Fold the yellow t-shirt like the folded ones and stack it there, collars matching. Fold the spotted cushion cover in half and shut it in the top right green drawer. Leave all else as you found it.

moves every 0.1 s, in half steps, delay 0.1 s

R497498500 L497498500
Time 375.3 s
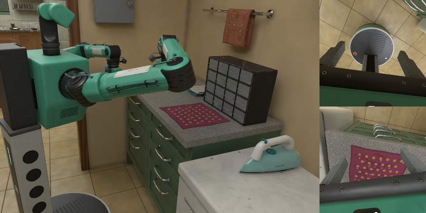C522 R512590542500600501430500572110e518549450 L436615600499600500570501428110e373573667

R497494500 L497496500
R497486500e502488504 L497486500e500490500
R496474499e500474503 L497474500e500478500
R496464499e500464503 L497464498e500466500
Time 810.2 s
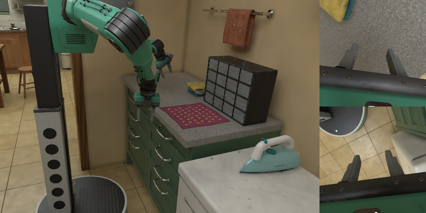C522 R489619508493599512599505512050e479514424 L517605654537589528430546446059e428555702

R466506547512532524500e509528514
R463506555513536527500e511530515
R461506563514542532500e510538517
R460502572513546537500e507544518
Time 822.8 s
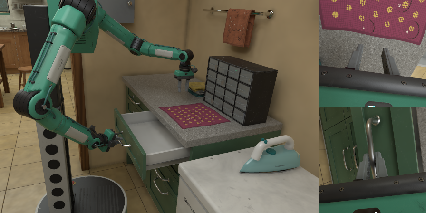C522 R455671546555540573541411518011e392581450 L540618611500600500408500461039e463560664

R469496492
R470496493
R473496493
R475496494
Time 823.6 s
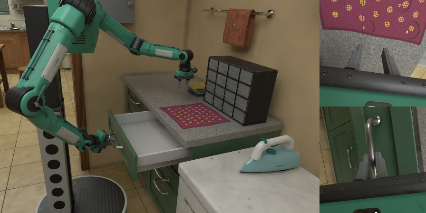C522 R446671542555540574541411518011e387578447 L540618611500600500408500461039e463560664

R482496497
R484496498
hold
hold
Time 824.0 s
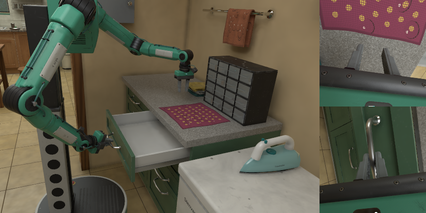C522 R443671541555540574541411518011e386577447 L540618611500600500408500461039e463560664

hold
R497498500500500500500
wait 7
R497498500500500500510
R497498500500500500506
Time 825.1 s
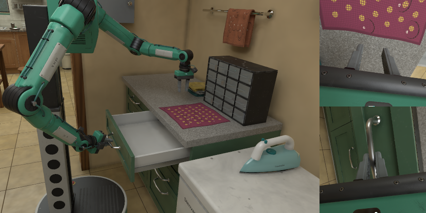C522 R443671541555540573541411518011e386577447 L540618611500600500408500461039e463560664

R500498500500500500514
R500500500
hold
hold
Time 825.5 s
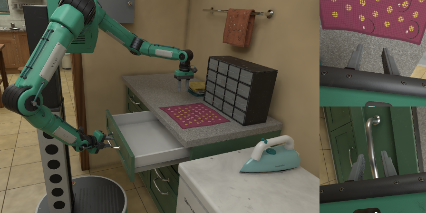C522 R443671541554540573542411518034e386577447 L540618611500600500408500461039e463560664

hold
R492492497
R484484488502500501500
R478482479
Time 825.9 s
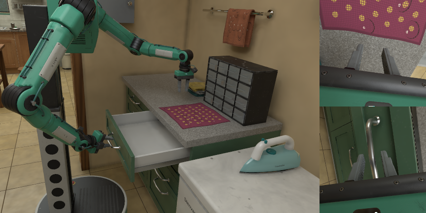C522 R442670540554540574542411518034e386577446 L540618611500600500408500461039e463560664

R479482477501500498503
R481484479
R484484478500500500500
R484476481496498502500
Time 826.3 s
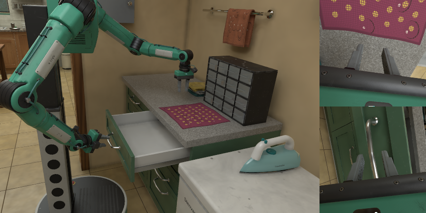C522 R438667535554540574542411517037e384572442 L540618611500600500408500461039e463560664

R489466487489498502503
R490450493482502504500
R492430494476506510500
R497420498472508512500
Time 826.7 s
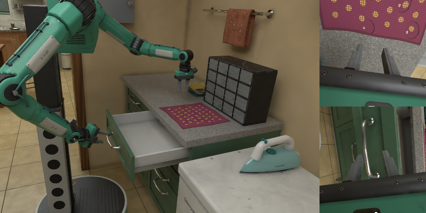C522 R436658532553549569545414526040e377565439 L540618611500600500408500461039e463560664

R500420500471508513500
R510424507471510516500
R524428515473512517500e396482615
R536434521473512517500e423506629
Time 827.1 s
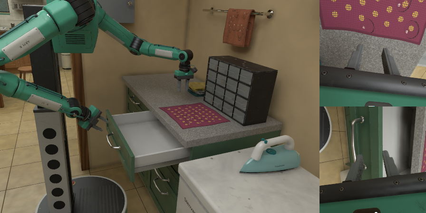C522 R437641533550568553556427540040e352553451 L540618611500600500408500461039e463560664

R546438526474512518500
R550444529475512521500
R552450530476512522500
R555458533478512524500
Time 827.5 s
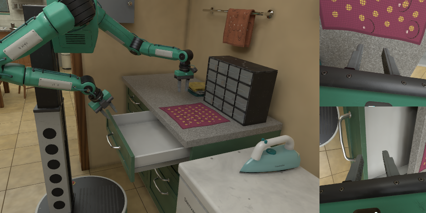C522 R448628538543584534570445546040e340558480 L540618611500600500408500461039e463560664

R561464535480512525500e568596621
R566468538482510524500e606612575
R568474535484508523500e638618534
R560482529486508519500e638598514
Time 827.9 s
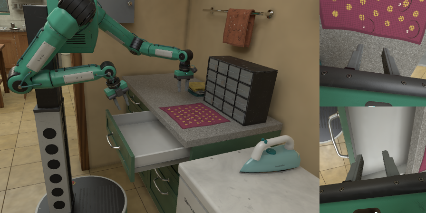C522 R462620546530594519581465547040e354578504 L540618611500600499408500460039e463560664

R546490521491506516500e606562521
R525494513496504509500e561532522
Re522512514
R497498500
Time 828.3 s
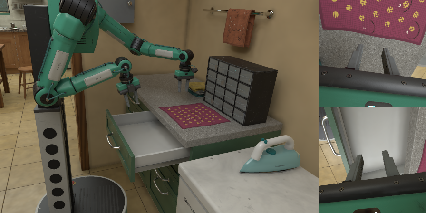C522 R471618551521597512586476545040e376592508 L540618611500600500408500461039e463560664

hold
hold
hold
hold
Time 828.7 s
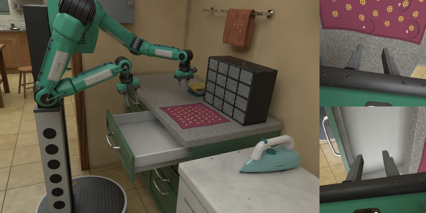C522 R471618551521597512586476545040e377593509 L540618611500600500408500460039e463560664

R498500499
R498500499
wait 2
R520498497499500502500
R544500495
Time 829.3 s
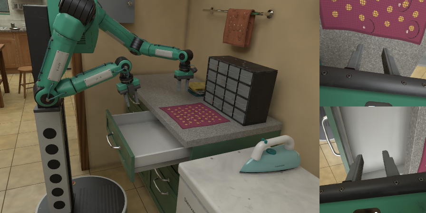C522 R471618550521597512586476545040e377593509 L540618611500600500408500461039e463560664

R571500495496500502500
R589500493495502504500
R596500493496504505500e612528530
R596500493498504506500e612520522
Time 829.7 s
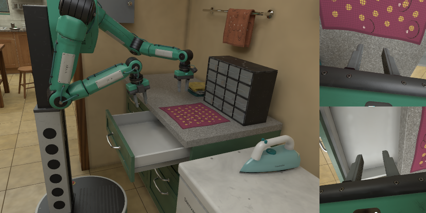C522 R485618549519598510587479545040e393598514 L540618611500600500408500460039e463560664

R598498495499502504500
R597498496498502503500
R596500498496504505500
R597500499496504505500
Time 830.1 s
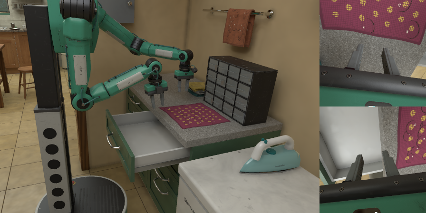C522 R507618548515599508588483544040e416601519 L540618611500600500408500461039e463560664

R596498501496502505500
R598498502496502505500e606484511
R596500503496502505500e605478509
R595500502498502506500e601472511
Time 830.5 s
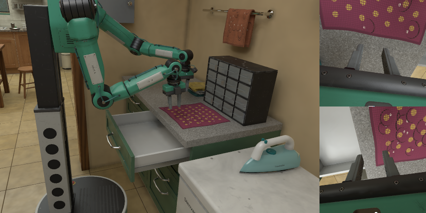C522 R529619549510599505590489542040e439599523 L540618611500600500408500461039e463560664

R595500505499502504500e599466513
R596500508498502503500e599458513
R595502509496502505500e599450513
R592500510496502505500e598446512
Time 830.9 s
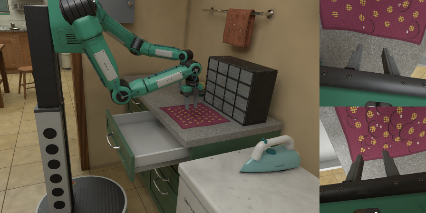C522 R550619550506600503591494541040e460592526 L540618611500600500408500461039e463560664

R576500508498502503500
R552500506499502502500
R525498503
R504496501500500500500
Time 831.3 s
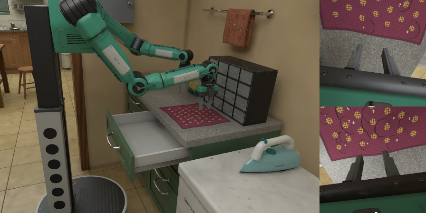C522 R567620552501600501592498540040e476582528 L540618611500600500408500461039e463560664

R496498499
hold
hold
hold
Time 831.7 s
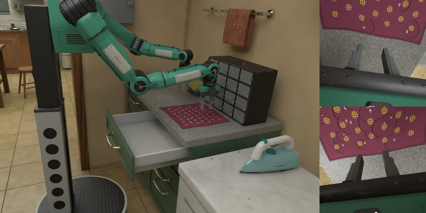C522 R568620552501600501592499540040e477581528 L540618611500600500408500460039e463560664

hold
hold
hold
R500504497 L498506496
R500512493 L499516494503500500500
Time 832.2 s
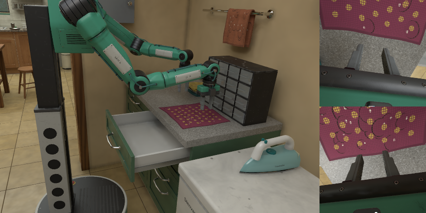C522 R568620552501600501592499540040e477581528 L540618611500600500408500460039e463560664

R501522488 L501526491
R502528487 L504532488
R503530485499500502500 L502536487
R501530486 L502536487
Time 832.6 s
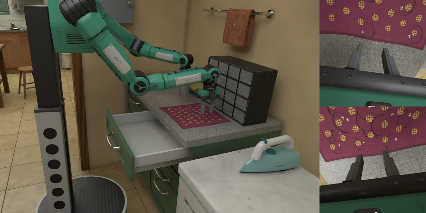C522 R569625550501600500592499540040e477581527 L541625609500600501408500461039e463562661

R501530488 L501536491
R500532490 L500538493
R500532493 L499538494
R499530494 L500536497
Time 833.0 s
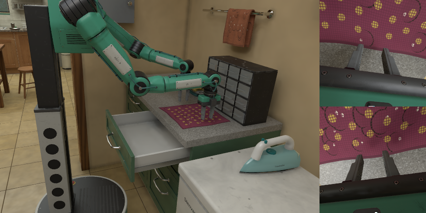C522 R569633548500600500592500540040e478582525 L542634607500600501408500461039e463564657

R498524496 L498528499
R498518499 L498520499
R497508500 L498510499
hold
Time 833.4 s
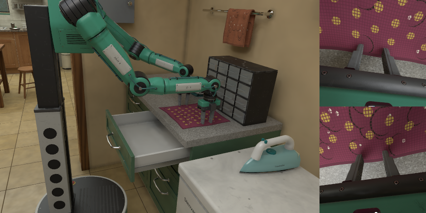C522 R570638547500600500592500540040e478582525 L542640607500600501408500461039e463566654

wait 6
L497498500
R497500500 L497502500
R497504500 L497504500
R497506500 L497504500
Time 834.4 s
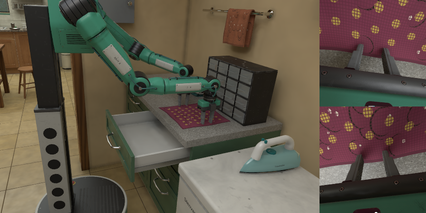C522 R570638547500600500592500540040e478582525 L542640607500600501408500461039e463566653

R497504498 L497504500
R497504498 L497506500
R498504499 L497506500
R497506500
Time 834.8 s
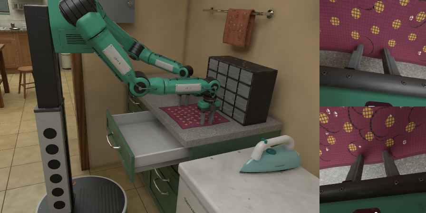C522 R570639547501600500592499540040e478582525 L542641607500600501408501461039e463566653

hold
hold
hold
L497504500
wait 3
R498504499
R498504499500500500494 L497506500500500500495
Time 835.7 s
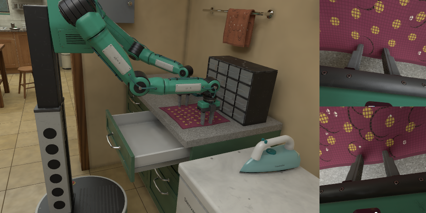C522 R570639547501600500592499540040e478581525 L542641607500600501408500461039e463566653

hold
L497504500
hold
R496504499500500500495 L497504500500500500495
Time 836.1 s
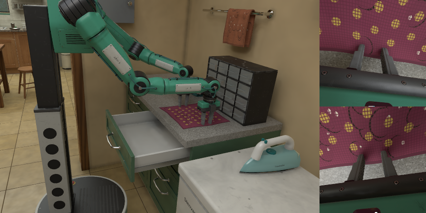C522 R570639547501600500592499540034e478581525 L542641607500600500408500461034e463566653

hold
L497506500
hold
R497504500500500500495 L497504500500500500495
hold
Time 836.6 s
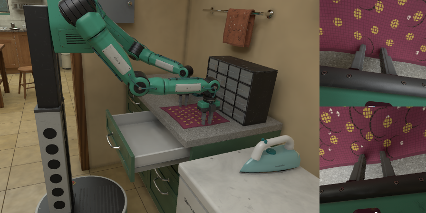C522 R570639547501600500592499540029e478581525 L542641607500600500408500461029e463566653

R498506499
hold
R497504500500500500494 L497506500500500500494
hold
hold
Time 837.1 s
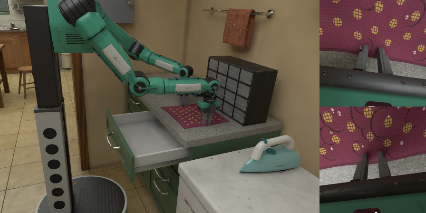C522 R570639547501600500592499540019e478581525 L542641607500600500408500461019e463566653

L497504500
R498504499500500500495 L497504500500500500494
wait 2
L499506502
R498504499500500500495 L499506502500498500496
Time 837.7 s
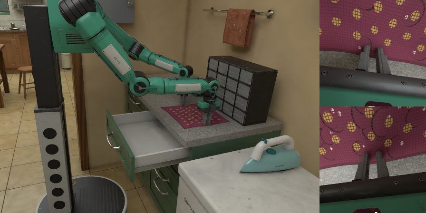C522 R570639547501600500592499540015e478581525 L542641607500600500408500461014e463566653

hold
L497504500
R497506500
R497504500500500500496 L497506500502500501496
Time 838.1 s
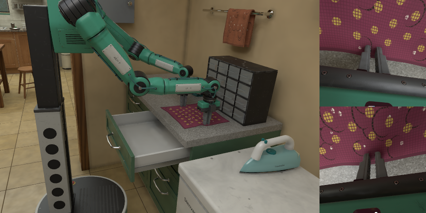C522 R570639547500600500592499540011e478581525 L542641607500600500408500460010e463566653

hold
L497504500500500500503
hold
R497506498500500500495 L497504500500500500495
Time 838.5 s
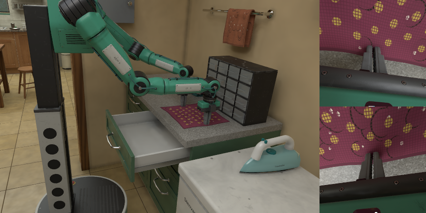C522 R570639547501600500592499540004e478581525 L542641607500600500408500461004e463566653

hold
R497504498 L497506500
hold
hold
L497504500
R498506499
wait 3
R498498499499500502500 L497498500
